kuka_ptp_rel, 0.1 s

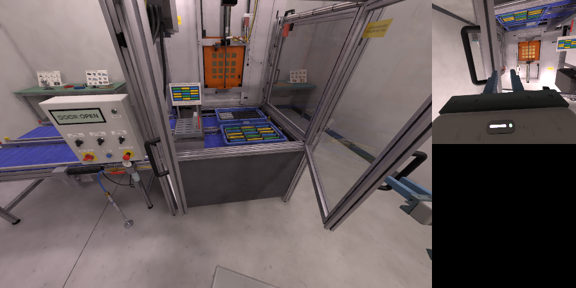R joints 30 -4 -34 132 -89 -71 51, 408 -245 1293, 97 18 -16, -18 98 -1, 27. Torso joints 587. Base. Head 16 35. Camera 7 175 1615, 78 23 -58, 28 -96 0

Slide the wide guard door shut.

PTP_REL {A1 0.97, A2 2.55, A3 -0.95, A4 -2.23, A5 1.67, A6 -0.14, A7 0.49}
